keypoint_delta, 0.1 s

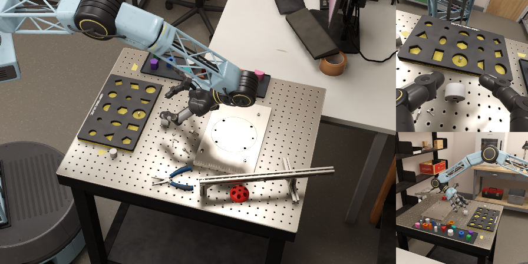R -80 1408 1302, -81 52 26, 19 -17 97, 52, tips 0 -39 176, 30 125 157, 0 36 178, -30 125 157. Base. Camera 2383, 1 76 64, 100 -1 0

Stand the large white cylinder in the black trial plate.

R507514497496490508497491499t500500500i500500500m500500500r500501500
